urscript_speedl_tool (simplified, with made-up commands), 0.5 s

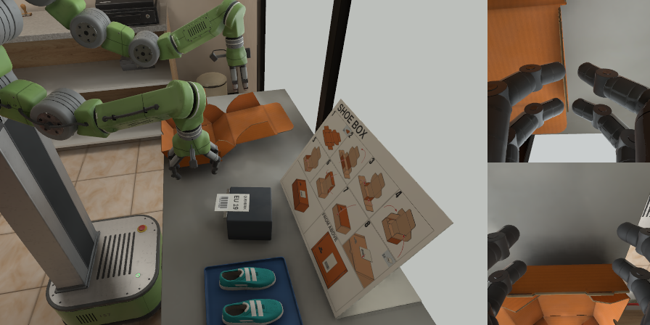R -148 566 676, -5 97 24, -98 0 -20, 84, tips 18 -50 147, 18 50 146, -18 50 147, -18 -50 147. L -25 513 1069, 8 100 0, -11 1 99, 10, tips 18 15 145, 18 -11 144, -18 -12 144, -18 11 144. Base. Camera 658, -1 63 78, 100 2 0

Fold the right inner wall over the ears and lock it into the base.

right: speedl(in_tool([0.001, 0.000, 0.000, 0.00, 0.00, 0.00]), a=5)
right: rq_move(85)
right: set_thumb([0.000, 0.000, 0.000])
right: set_index([0.000, 0.000, 0.000])
right: set_middle([0.000, 0.000, 0.000])
right: set_ring([0.000, 0.000, 0.000])
left: speedl(in_tool([-0.021, -0.014, 0.010, -0.04, -0.01, -0.15]), a=5)
left: rq_move(218)
left: set_thumb([0.000, 0.001, -0.001])
left: set_index([0.000, -0.001, 0.000])
left: set_middle([0.000, 0.001, 0.000])
left: set_ring([0.000, 0.001, 0.000])
set_base([0.000, 0.000, 0.000])
